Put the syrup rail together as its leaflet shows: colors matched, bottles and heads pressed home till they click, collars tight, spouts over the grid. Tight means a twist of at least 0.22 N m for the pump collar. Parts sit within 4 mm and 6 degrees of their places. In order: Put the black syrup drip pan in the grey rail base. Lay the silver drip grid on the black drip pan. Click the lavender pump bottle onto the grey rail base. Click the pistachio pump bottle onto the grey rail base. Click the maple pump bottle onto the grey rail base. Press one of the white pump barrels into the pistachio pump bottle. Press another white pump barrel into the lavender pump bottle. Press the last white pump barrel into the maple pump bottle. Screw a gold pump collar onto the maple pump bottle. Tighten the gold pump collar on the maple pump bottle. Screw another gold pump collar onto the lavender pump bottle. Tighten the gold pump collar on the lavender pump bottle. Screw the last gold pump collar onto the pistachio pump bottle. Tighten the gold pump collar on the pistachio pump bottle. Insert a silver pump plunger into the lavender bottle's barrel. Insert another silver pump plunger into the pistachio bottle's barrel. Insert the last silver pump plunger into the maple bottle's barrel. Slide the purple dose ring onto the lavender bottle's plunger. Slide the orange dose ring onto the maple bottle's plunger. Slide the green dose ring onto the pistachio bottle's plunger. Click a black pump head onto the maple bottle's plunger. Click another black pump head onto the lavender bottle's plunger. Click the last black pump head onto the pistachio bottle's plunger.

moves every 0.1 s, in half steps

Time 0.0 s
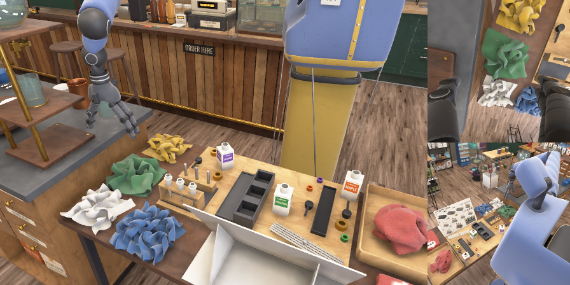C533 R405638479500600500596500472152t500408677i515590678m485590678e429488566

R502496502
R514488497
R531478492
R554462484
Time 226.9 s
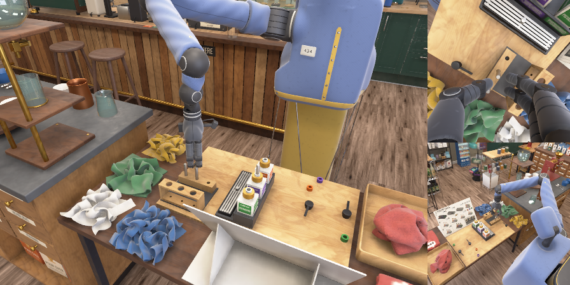C533 R479665467500600500506500400024t500477676i515523678m485523678e442541562

R492500503e497504505
hold
hold
hold
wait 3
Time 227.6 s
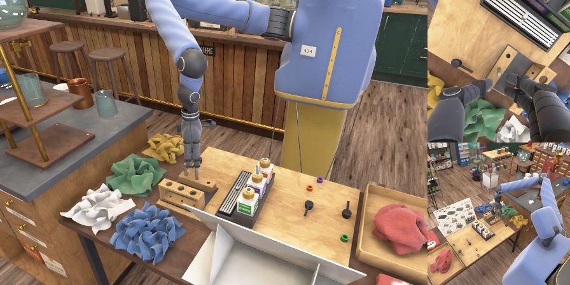C533 R478665468500600500506500400024t500477676i515523678m485523678e442541562

R505510503
R505522505
R505530505
R505528503
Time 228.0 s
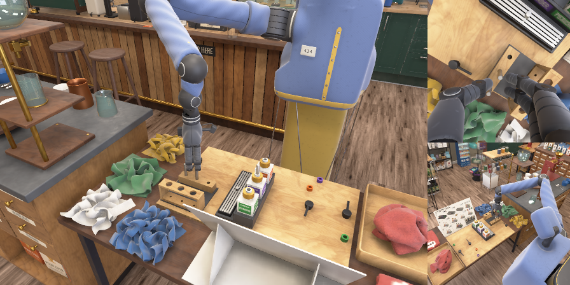C533 R479670468500600500506500400024t500477676i515523678m485523678e442544562

R502526502
R502522502t500503501i500496500m500496500
R502514502t500504501i500495500m500495500
Rt500504500i500495500m500495500
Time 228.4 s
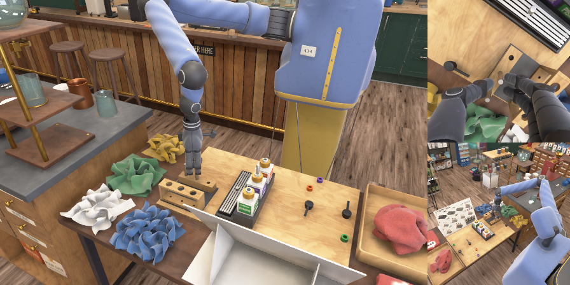C533 R479675468500600500506500400017t500479677i515519678m485519678e441547561

Rt500505500i500495500m500495500
R504498499t500506500i500495500m500495500
Ri500495500m500495500
Rt500505500i500495500m500495500
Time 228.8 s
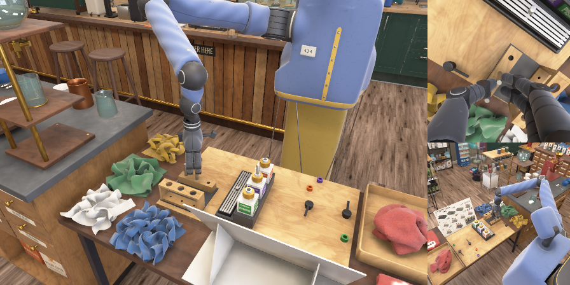C533 R479675468500600500506500400006t500485677i515514678m485514678e441547560

Rt500505500i500495500m500495500
Rt500501500i500500499m500495500
Rt500503499i500497499m500499500
Rt500506497i500494497m500497498
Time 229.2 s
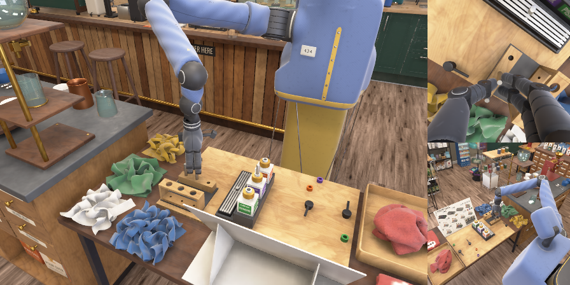C533 R479675468500600500506500400002t500487677i515514679m485509678e441547560

Rt500510496i500490497m500495497
R502496502t500511495i500489496m500494497
hold
Ri500488496m500497499
R502494502
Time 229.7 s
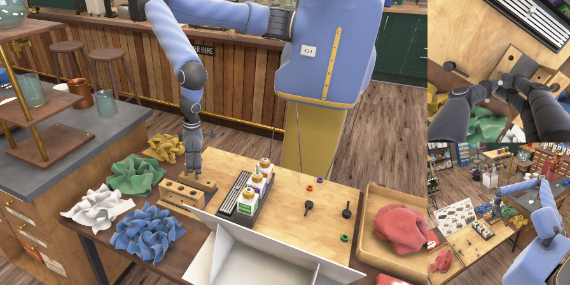C533 R479675468500600500506500400000t500489676i515514679m485504675e441547561

R502476502e501490504
R502450502e504472509
R502420502e505460515
R504400499500500500500e506456519
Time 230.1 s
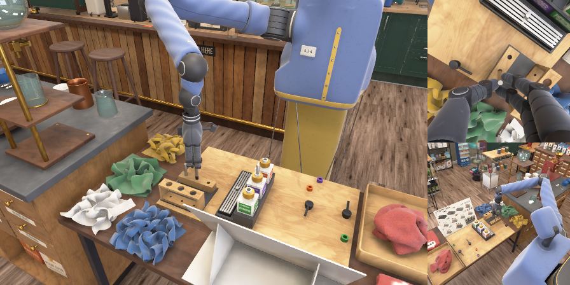C533 R479666468500600500506500400000t500489676i515514679m485504675e442542563

R511386492498500498500e509452517
R523386482495500497500e512454512
R544402465493500495500e512464500
R562428450488500492500e512482488
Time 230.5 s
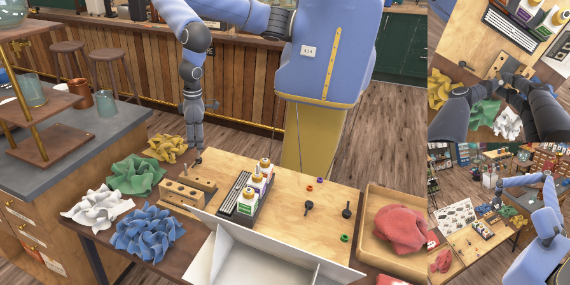C533 R483644464502600496506496400000t500490676i515514679m485504675e444532566

R578456435484500489500t500508497i500487495e508500478
R585482430481500487500e505516473
R590502426479500488500e502528467
R590510426479500486500e500536467
